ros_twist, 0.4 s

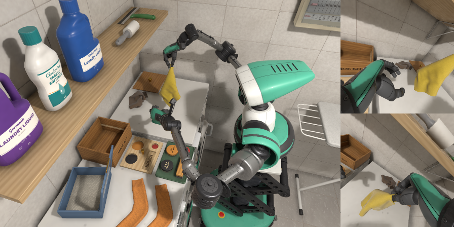R 547 -174 356, 0 0 -100, 100 -1 0, 0, tips 15 38 126, 24 49 125, 7 49 126, -10 43 56, -22 42 51. L 532 26 206, 0 -85 -53, -100 0 0, 39, tips 15 -20 124, 24 -74 126, 6 -74 125, -10 -40 66, -21 -39 60. Base. Camera 243 861 1043, 20 -69 -70, -96 -28 0

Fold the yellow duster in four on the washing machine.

right_twist: {linear: {x: 0.000, y: 0.000, z: 0.000}, angular: {x: 0.00, y: 0.00, z: 0.00}}
right_gripper: {position: 0.000}
right_thumb: {thumb_x: 0.000, thumb_y: 0.000, thumb_z: 0.000}
right_index: {index_x: 0.000, index_y: 0.000, index_z: 0.000}
right_middle: {middle_x: 0.000, middle_y: 0.000, middle_z: 0.000}
right_ring: {ring_x: 0.000, ring_y: 0.000, ring_z: 0.000}
right_little: {little_x: 0.000, little_y: 0.000, little_z: 0.000}
left_twist: {linear: {x: 0.000, y: 0.000, z: 0.000}, angular: {x: 0.00, y: 0.00, z: 0.00}}
left_gripper: {position: 0.039}
left_thumb: {thumb_x: 0.000, thumb_y: 0.000, thumb_z: 0.000}
left_index: {index_x: 0.000, index_y: 0.000, index_z: 0.000}
left_middle: {middle_x: 0.000, middle_y: 0.000, middle_z: 0.000}
left_ring: {ring_x: 0.000, ring_y: 0.000, ring_z: 0.000}
left_little: {little_x: 0.000, little_y: 0.000, little_z: 0.000}
cmd_vel: {linear: {x: 0.000, y: 0.000}, angular: {z: 0.000}}
